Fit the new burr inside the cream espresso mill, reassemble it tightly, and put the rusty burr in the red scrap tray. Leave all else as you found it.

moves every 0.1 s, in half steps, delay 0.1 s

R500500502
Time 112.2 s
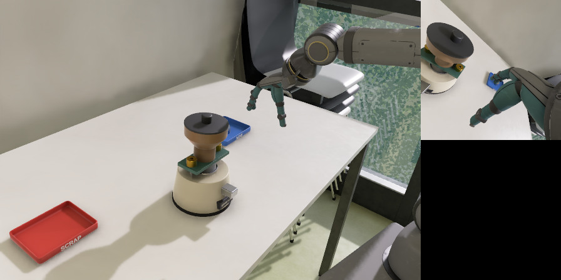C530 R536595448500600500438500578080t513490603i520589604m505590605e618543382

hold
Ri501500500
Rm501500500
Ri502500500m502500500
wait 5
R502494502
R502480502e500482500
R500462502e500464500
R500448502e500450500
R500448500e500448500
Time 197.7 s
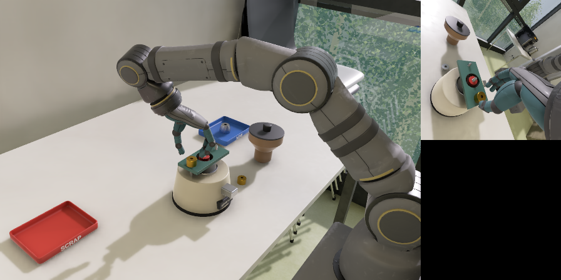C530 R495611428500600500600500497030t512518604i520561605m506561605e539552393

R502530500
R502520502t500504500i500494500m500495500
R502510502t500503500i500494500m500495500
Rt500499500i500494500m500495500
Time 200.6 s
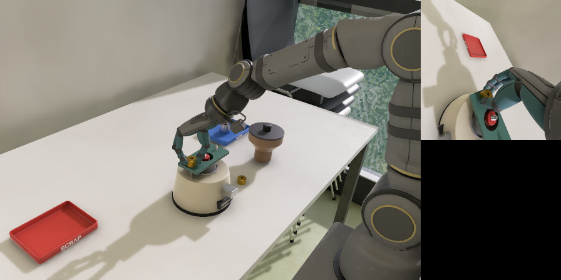C530 R495615428501600500400501505014t512525604i521551605m506553605e572533382

R498498500500370502500
R498498500498368502500
R498498500498366500500
R498498500500368500500
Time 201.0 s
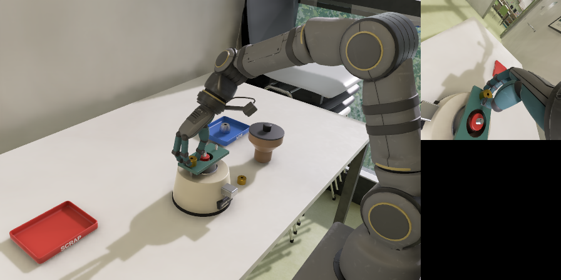C530 R495615428500600500432500426014t512524604i521551605m506553605e559541397

R498498498500368500500
R498498498500368500500
R498500500500368500500
R498498500500380500500
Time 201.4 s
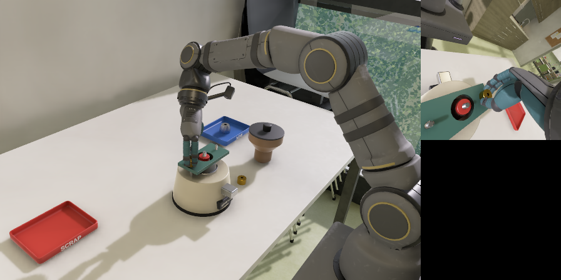C530 R495615428500600500507500400015t512524604i521551605m506553605e548552405

R498498500500406500500
R498498498502440498500t502517494i498492497m499492497
R498498498502476498500t500503499i500498499m500498499
R500498498502516498500t500499500i500501500m500501500
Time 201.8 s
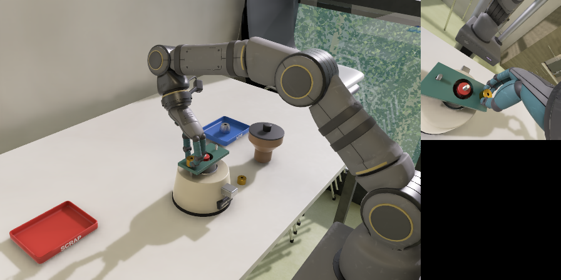C530 R495614428500600499556500417015t513524604i521552605m506553605e542557405

R500500500502564500500t499499500i500501500m500502500
R500500500502602500500t499499500i500502500m500502500
R500498500502624500500t500498500i500502500m500502500
R500498502500630500500t500494500i500508500m500506500
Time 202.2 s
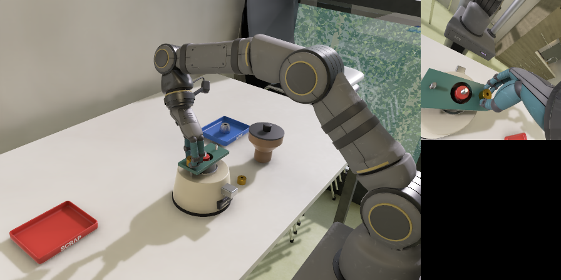C530 R495615427500600500519500402020t512521604i521554605m507555605e549551405

R500498502500632500500i499507500m499505500
R502498502500630500500t501496500i499505500
R500498502500630500500t501500500
R502498502500630500500
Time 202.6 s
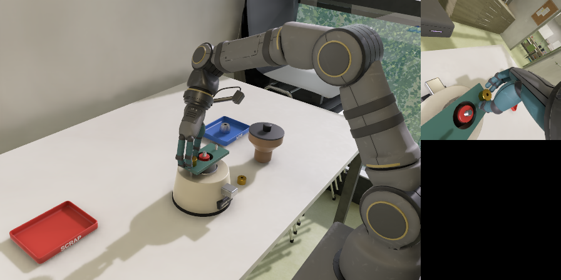C530 R495614427501600501443501418031t512516604i520561605m506560605e561540397

R500500502500630500500
R502500500500628500500t500501500
R502500500500624500500
R502500502502616500500
